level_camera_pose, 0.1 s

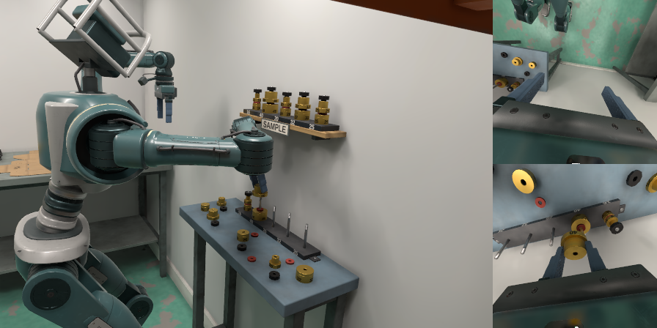R 63 357 1084, 29 94 18, -51 0 86, 39. L -302 182 1328, 0 100 0, -47 0 88, 110. Base. Camera 494, 1 25 97, 100 -6 0
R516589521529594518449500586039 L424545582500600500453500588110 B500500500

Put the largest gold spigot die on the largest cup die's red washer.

R517590527529594518448500585001
